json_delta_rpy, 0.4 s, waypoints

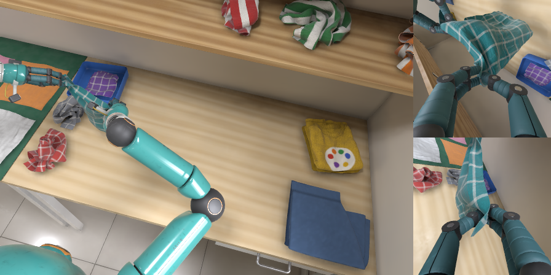R 589 -18 1101, 63 52 -58, 77 -33 54, 0, tips 0 -3 145, 12 1 146, -12 2 147. L 615 160 1145, 50 -68 -54, 13 68 -72, 0, tips 0 6 142, 12 -9 145, -12 -8 145. Base. Camera 109 -404 1842, 53 8 -84, 25 -97 6

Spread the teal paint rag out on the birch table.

{"right": {"position": {"x": 11.6, "y": -5.6, "z": 30.5}, "rotation": {"roll": -10.3, "pitch": -1.0, "yaw": 2.0}, "thumb": {"thumb_x": 0.0, "thumb_y": 28.5, "thumb_z": -19.8}, "index": {"index_x": 0.0, "index_y": -22.2, "index_z": -14.1}, "middle": {"middle_x": 0.0, "middle_y": -25.5, "middle_z": -15.0}}, "left": {"position": {"x": -1.0, "y": 7.6, "z": -18.9}, "rotation": {"roll": 2.5, "pitch": -7.6, "yaw": -2.9}, "thumb": {"thumb_x": 0.0, "thumb_y": -20.0, "thumb_z": -12.0}, "index": {"index_x": 0.0, "index_y": 19.0, "index_z": -9.7}, "middle": {"middle_x": 0.0, "middle_y": 18.0, "middle_z": -9.0}}, "base": {"forward": 0.4, "left": 0.0, "turn_left": 0.0}}
